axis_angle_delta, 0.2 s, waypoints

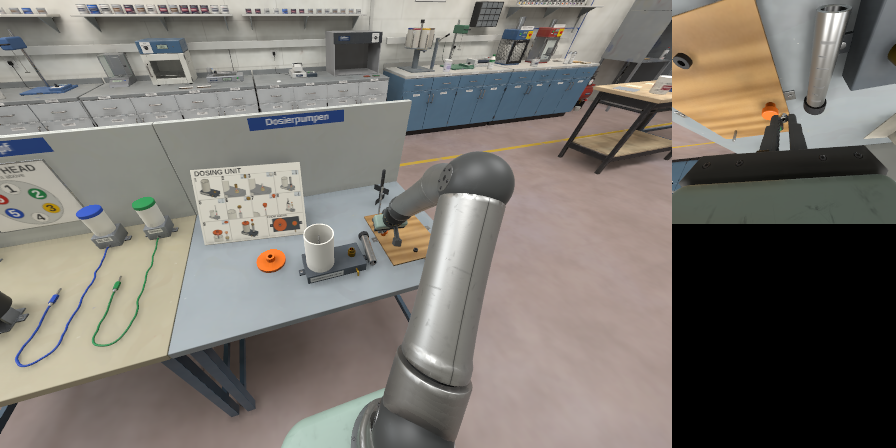R 618 -252 935, 50 -7 -86, 14 99 -1, 12. Base. Head -17 41. Camera 13 125 1570, 72 -22 -66, -30 -96 0

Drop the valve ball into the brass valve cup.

position: -3.4 10.3 2.2; rotation: 0.03 -0.06 1.00 21.2; gripper: 0.1
base: 0.1 0.0 0.0
